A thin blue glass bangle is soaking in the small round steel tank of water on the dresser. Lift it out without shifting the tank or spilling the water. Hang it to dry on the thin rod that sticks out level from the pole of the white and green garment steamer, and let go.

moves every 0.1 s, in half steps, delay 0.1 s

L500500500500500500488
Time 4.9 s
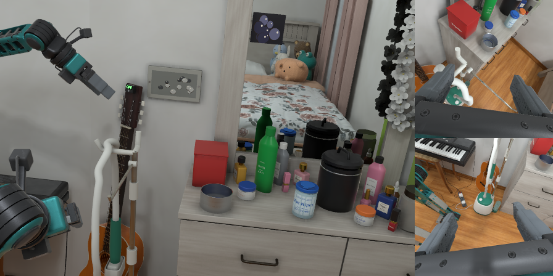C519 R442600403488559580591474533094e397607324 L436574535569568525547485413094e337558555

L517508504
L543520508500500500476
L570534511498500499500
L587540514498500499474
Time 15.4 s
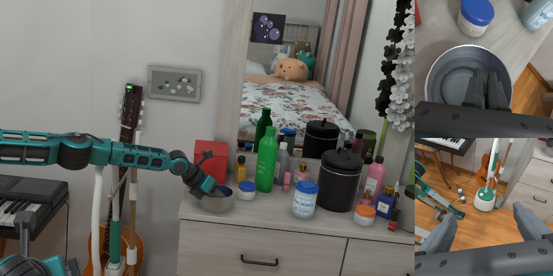C519 R441624403488559580591474533094e397631324 L527660552572566521550473418011e419611516

L501504498
hold
hold
L500504500502500501503
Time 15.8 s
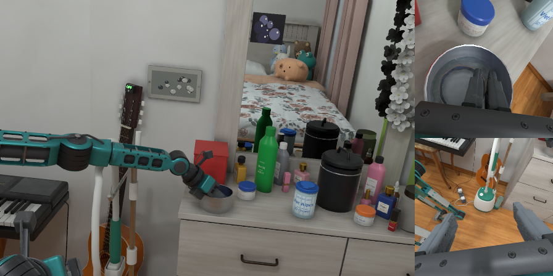C519 R441624403488559580591474533094e397631324 L527660552571567521550473418011e420611515

L497504501502502504503
L496504502502502504503
L496504502502500504503
L497506501503500502496
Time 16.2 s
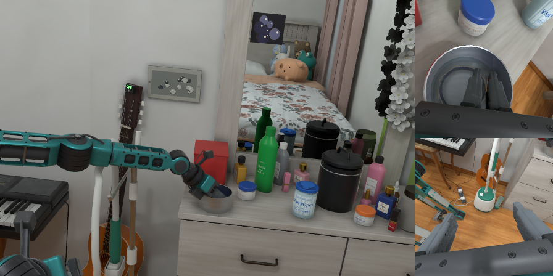C519 R441624403488559580591474533094e397631324 L527660552570568521550475417013e420611514

hold
hold
hold
hold
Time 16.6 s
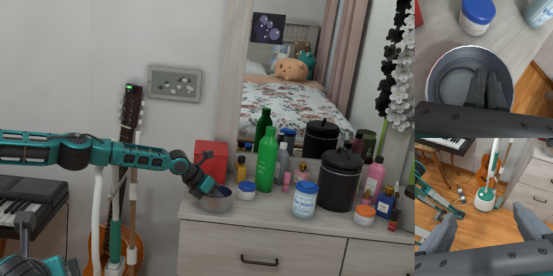C519 R441624403488559580591474533094e397631324 L526660552570568522550476417008e420611515

L500504500499500502497
hold
hold
hold
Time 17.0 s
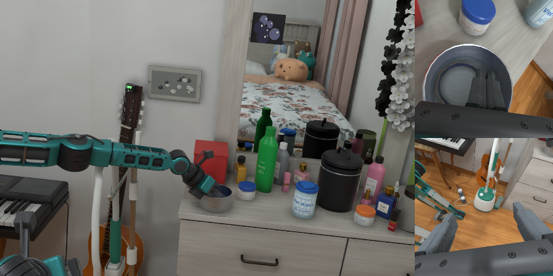C519 R441624403488559580591474533094e397631324 L527660552569568522550476417004e420611514

L500504500500500500497
hold
hold
L500498500500502500505
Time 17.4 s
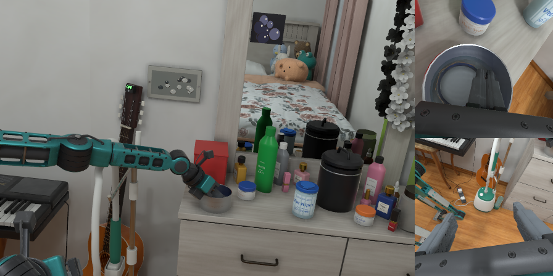C519 R441624403488559580591474533094e397631324 L527660552570568522550476417004e421611514

L499492497
L499482497
L498476496
L498468496
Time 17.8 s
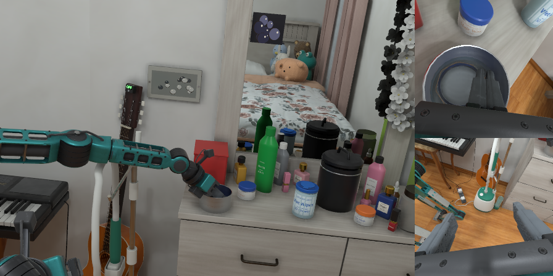C519 R441624403488559580591474533094e397631324 L526659552570568522550476416003e419609518

L498464496500498500505
L501456496e495466511
L502452497
L501452498
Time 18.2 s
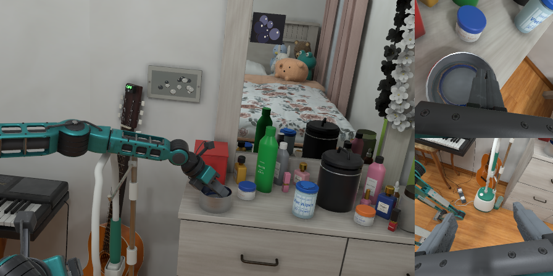C519 R441624403488559580591474533094e397631324 L526651550570568523550476417003e417603522

L501456496
L501462496
L501470498
hold
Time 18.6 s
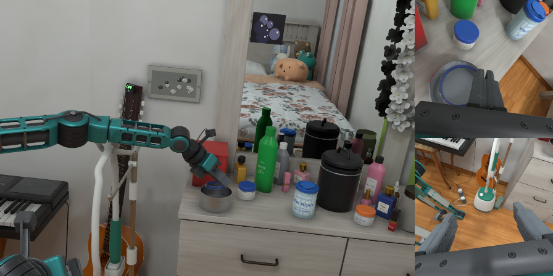C519 R441624403488559580591474533094e396631324 L526641550569568523550476417003e416598524

L501496498
hold
hold
L489492480507506505500
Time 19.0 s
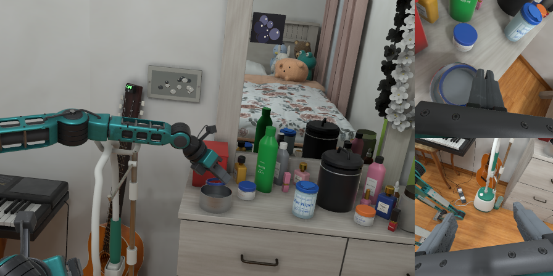C519 R441624403488559580591474533094e396631324 L527639550569568523550476417003e416597523

L478484458514512507500
L464478439522514510500e467448533
L455480428525516513500
L449482422529518515500
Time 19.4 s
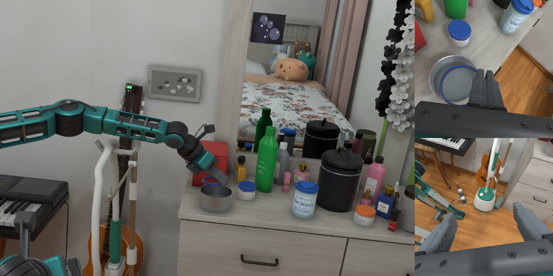C519 R441624403488559580591474533094e396631324 L522636541568569525545487411003e412590529

L448486421529520515500
L445488421529520515500e487478508
L445488421529518515500e492480502
L445488421530518513500
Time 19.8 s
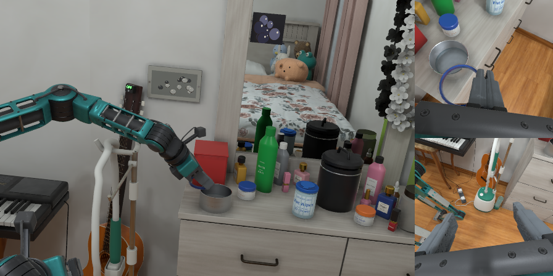C519 R441624403488559580591474533094e397631324 L511633524565570530531511406003e407582532

L442488422531518514500
L441492423530520516500
L442492422529520515500
L441492423529518515500
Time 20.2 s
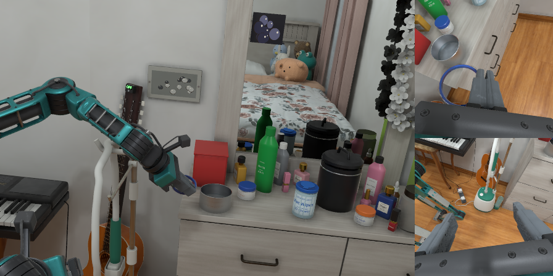C519 R441624403488559580591474533094e397631324 L498630507562569537516535408003e407577530

L438494424530518516500
L437496425530520516500e515466457
L435496429530520516500
L432498429529518515500
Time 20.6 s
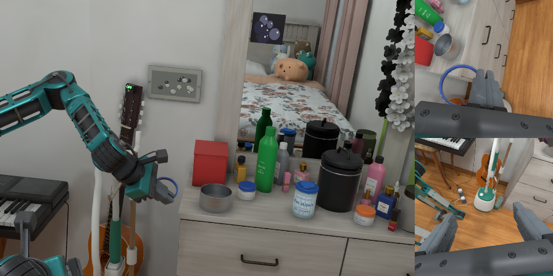C519 R441624403488559580591474533094e397631324 L485629490561567543498556417003e410571523

L430500433530518513500
L426502437530518513500
L422506444529518515500
L419512459529518515500
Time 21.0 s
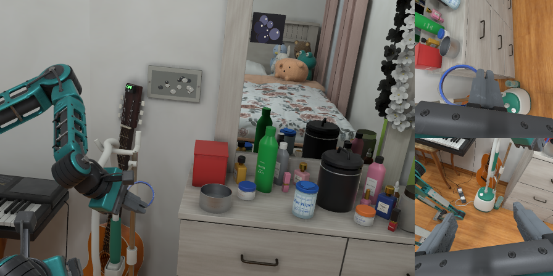C519 R441624403488559580591474533094e396631324 L472628477561563548482570431003e413565512

L419516476529518515500e502474448
L436518495522514510500e496476463
L456516511514508507500e497490486
L478510511508504506500
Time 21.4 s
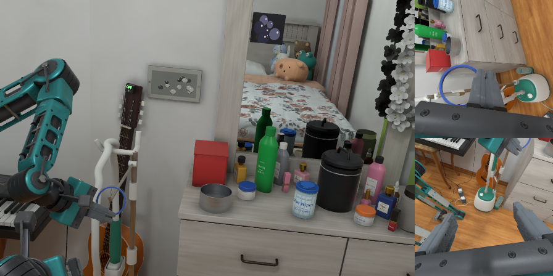C519 R441624403488559580591474533094e397631324 L454631469562558553466580451003e414560502

hold
L500502500
hold
hold
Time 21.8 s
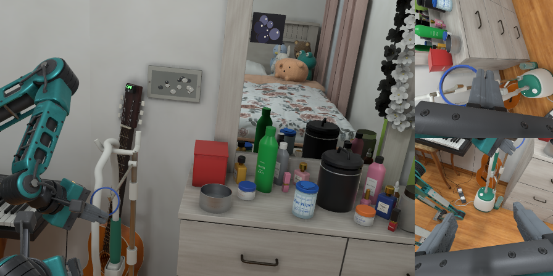C519 R441624403488559580591474533094e396631324 L450633471562557554463582456003e414560502

hold
L502504511
L503508524
L501510530
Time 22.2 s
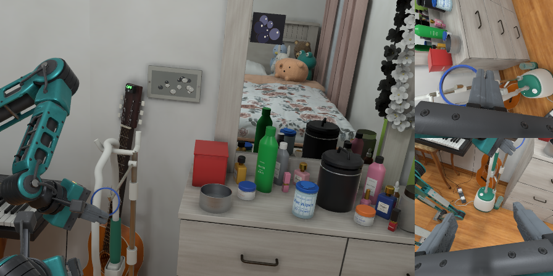C519 R441624403488559580591474533094e396631324 L450633472562557554463582456003e414560503

L501510530
L502512528
L502516528
L502518526
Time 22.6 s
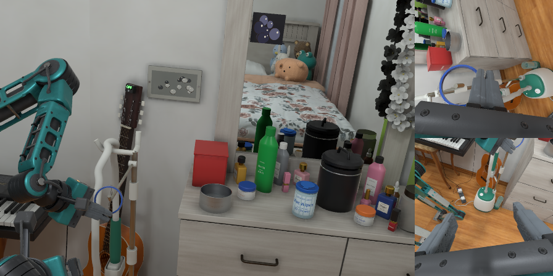C519 R441624403488559580591474533094e396631324 L451636478562557554463582456003e413561508

L501520523
L501520516
L499518512
L500516507
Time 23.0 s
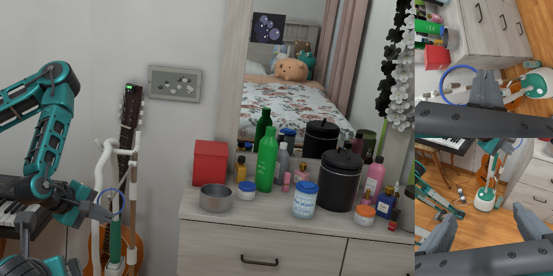C519 R441624403488559580591474533094e396631324 L451640483562557554463582456003e412564512

L501514503
hold
hold
hold
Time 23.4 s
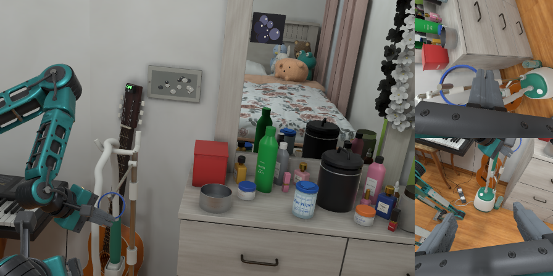C519 R441624403488559580591474533094e396631324 L451643484562557554463582456003e413565512

L500502500
L500502500500500500515
hold
hold
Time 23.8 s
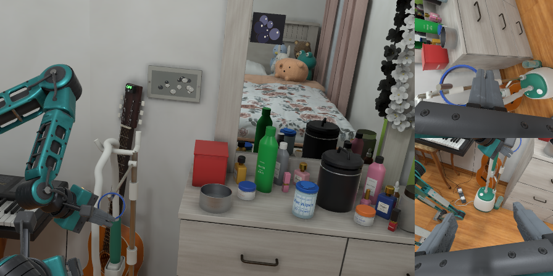C519 R441624403488559580591474533094e396631324 L451643484562557554463582456004e413565512

hold
L498498499
L487488487
L479478471
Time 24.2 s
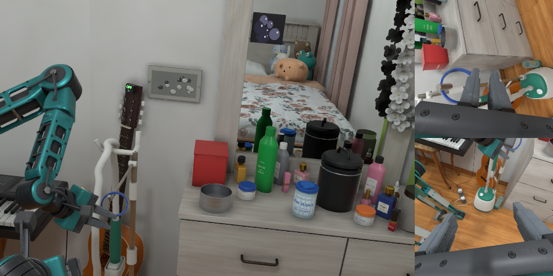C519 R441624403488559580591474533094e396631324 L451643484562557554463582456018e413565512

L474472453
L474470439
L478472429
L483476425
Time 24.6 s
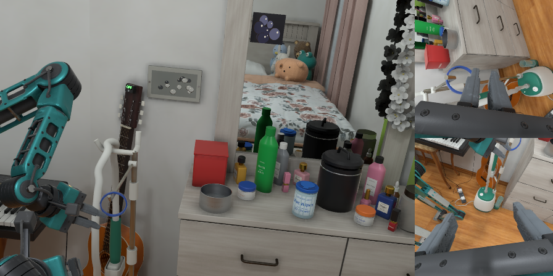C519 R441624403488559580591474533094e396631324 L446637474562557554463582456018e415562504

L488482433
L491486443
L497492466
hold
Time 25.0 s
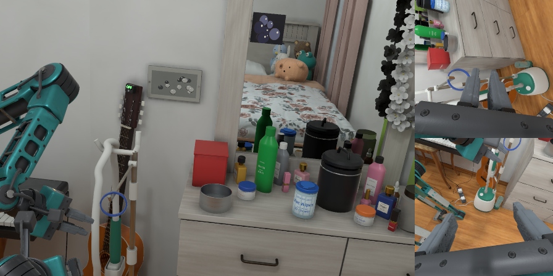C519 R441624403488559580591474533094e396631324 L443633461562557554463582456018e417561491

L500502500
hold
hold
hold
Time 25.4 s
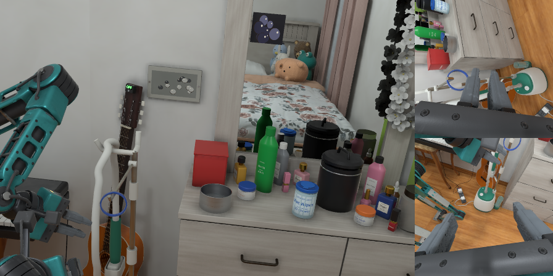C519 R441624403488559580591474533094e396631324 L443632458562557554463582456018e417561489

hold
hold
hold
hold
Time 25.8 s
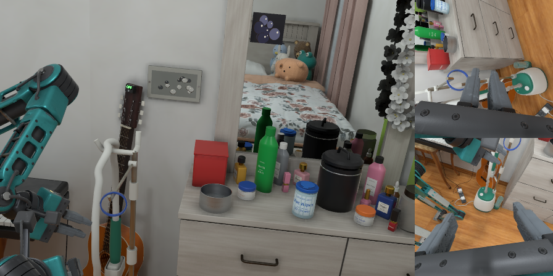C519 R441624403488559580591474533094e396631324 L443632458562557554463582456018e417561489

hold
hold
hold
hold
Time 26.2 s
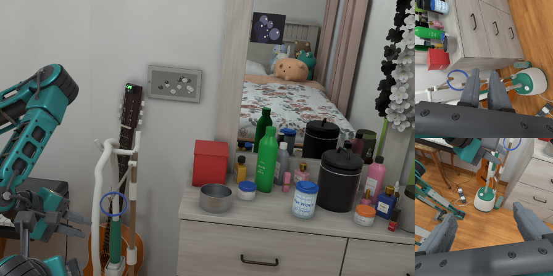C519 R441624403488559580591474533094e396631324 L443632458562557554463582456018e417561489

hold
hold
hold
hold
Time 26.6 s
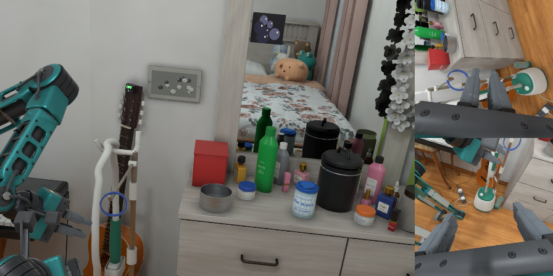C519 R441624403488559580591474533094e396631324 L443632458562557554463582456018e417561489

done
